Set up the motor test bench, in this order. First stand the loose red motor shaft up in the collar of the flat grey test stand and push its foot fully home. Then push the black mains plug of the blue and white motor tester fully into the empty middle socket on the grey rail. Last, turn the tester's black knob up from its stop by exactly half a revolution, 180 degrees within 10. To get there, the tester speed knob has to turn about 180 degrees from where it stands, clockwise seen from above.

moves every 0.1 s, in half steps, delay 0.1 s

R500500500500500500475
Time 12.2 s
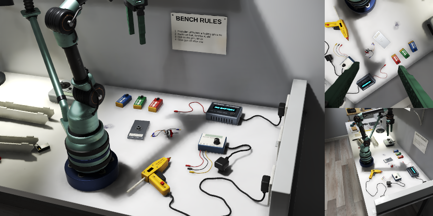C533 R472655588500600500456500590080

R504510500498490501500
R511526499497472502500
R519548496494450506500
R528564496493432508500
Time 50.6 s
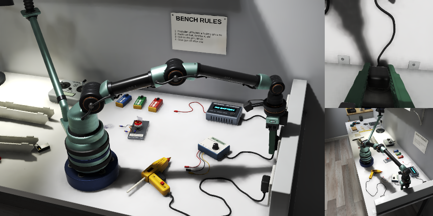C533 R579735537505600500533498594036

R498500501500500500515
R500500500
hold
hold
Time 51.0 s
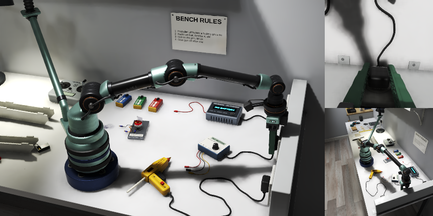C533 R579735537504600500533499594050

hold
hold
R495486503
R489470504500498500500
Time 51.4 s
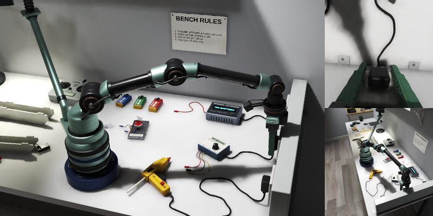C533 R578734538505600500533498594051

R481452506500496500500
R473444509500488500488
R463456512498470501500
R453474515498452501500
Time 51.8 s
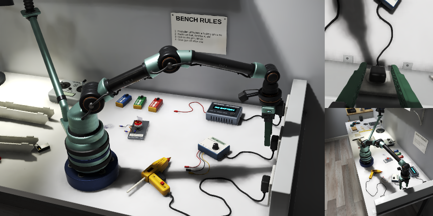C533 R574724539505600500526498596050

R445494517497432502500
R440504516497418502500
R440510516498414504500
R438510517498412504500
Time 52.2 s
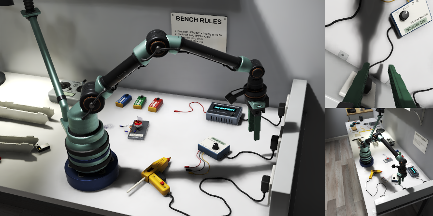C533 R562723542504600500475501597039

R438512517498410504500
R438512517498410504500
R438512517498410504500
R436510518499410503500
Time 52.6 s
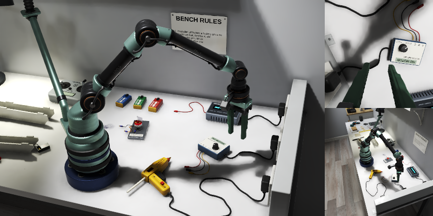C533 R547726547502600500416501555039

R437510515499408503500
R440510516499412503500
R452508513499428503500
R465506508501448502500
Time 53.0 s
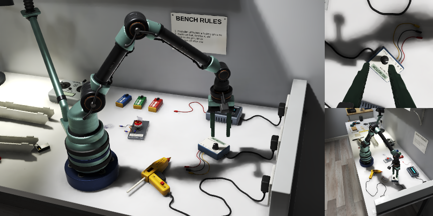C533 R536728550501600500400501501039

R481504504500470500500
hold
hold
hold
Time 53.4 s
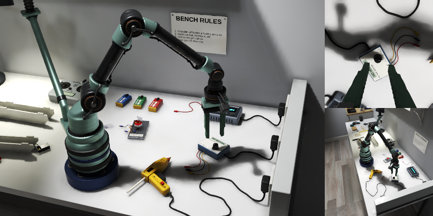C533 R533729551501600500401501483039

R500508500500502500497
R502518499
R503530498
R505536497500500500497
R503534498
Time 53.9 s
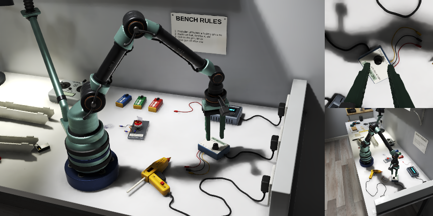C533 R533734550500600500401501484032

R501530497
R499526498
R500522500
R500514500
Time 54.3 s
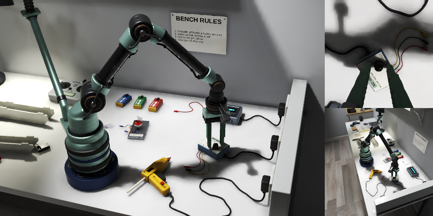C533 R534740550500600500401500483032

hold
hold
R500500500500500500497
hold
hold
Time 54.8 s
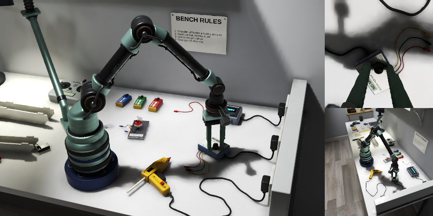C533 R534741550501600500401501484032

hold
R500500500500500500497
hold
R500500500500500500497
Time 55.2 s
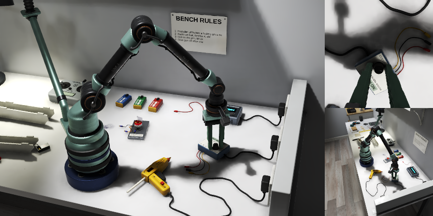C533 R534741550500600500401501483026

hold
R500500500500500500497
hold
R500500500500500500497
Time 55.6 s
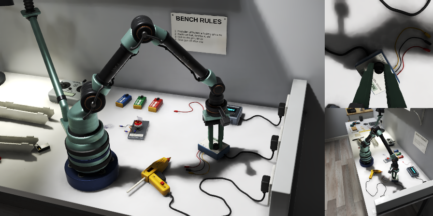C533 R534741550501600500401501483021

hold
R500500500500500500497
R500500500500500500497
R500500500500500500497
hold
R500500500500500500497
R500500500500504500500
R500500500500520500500
R500500500500540500500
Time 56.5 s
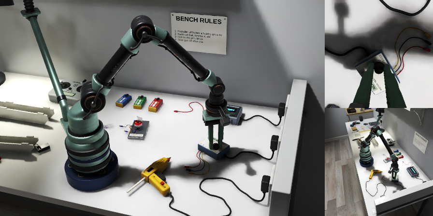C533 R534741550501600500401501486020

R500500500500566500500
R500500500500584500500
R500500500500592500500
R500500500500594500500
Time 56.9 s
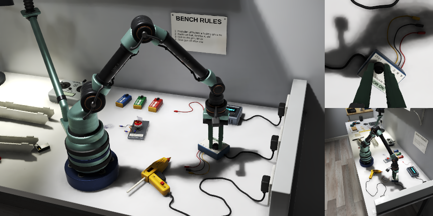C533 R534741550501600500407501536020

R500500500500596500500
R500500500500596500500
R500500500500596500500
R500500500500594500500
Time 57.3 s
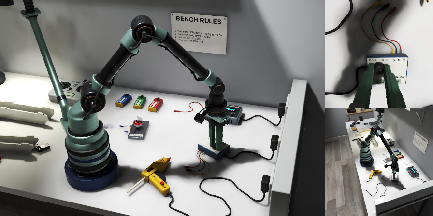C533 R534741550501600500452500588020

R500500500500594500500
R500500500500596500500
R500500500500596500500
R500500500500594500500
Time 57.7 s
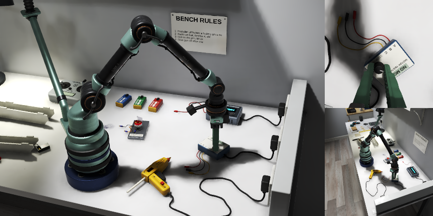C533 R534741550501600500520500598020

R500500500500594500500
R500500500500596500500
R500500500500596500497
R500500500500592500500
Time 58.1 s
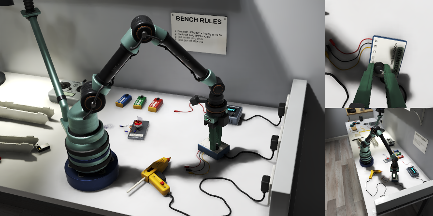C533 R534741550501600500578499562020

R500500500500576500500
R500500500500554500500
R500500500500530500500
hold
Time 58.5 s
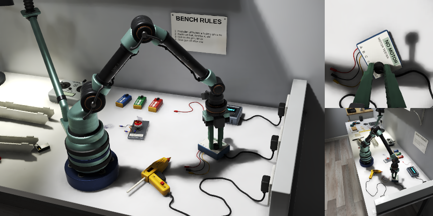C533 R534741550501600500598499518020

hold
hold
R500500500500500500521
hold
hold
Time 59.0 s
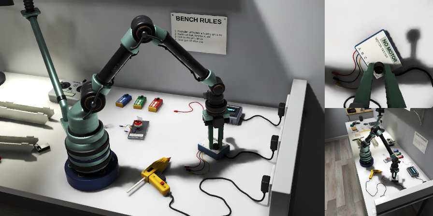C533 R534741550501600500599499516025

hold
hold
hold
R500490500
R500472500
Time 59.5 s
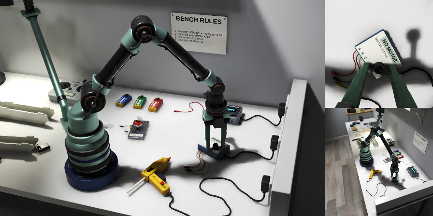C533 R534741550501600500599499516041

R500450500
R500430500
R500426500
R500440500
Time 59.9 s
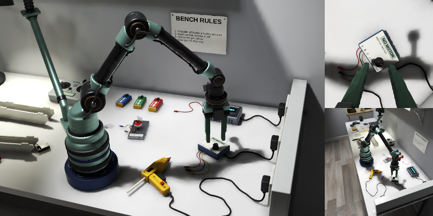C533 R534729550501600500599499516041

R500462500
R500484500
hold
hold
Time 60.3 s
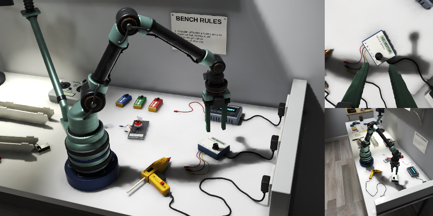C533 R534722550501600500599499516041

hold
hold
hold
hold
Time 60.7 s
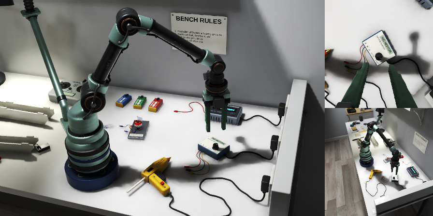C533 R534722550501600500599499516041

hold
hold
hold
hold
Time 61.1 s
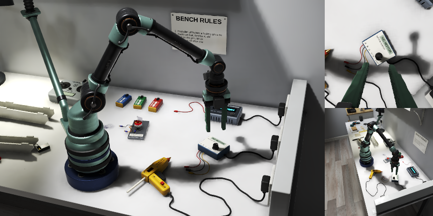C533 R534723550501600500599499516041

done
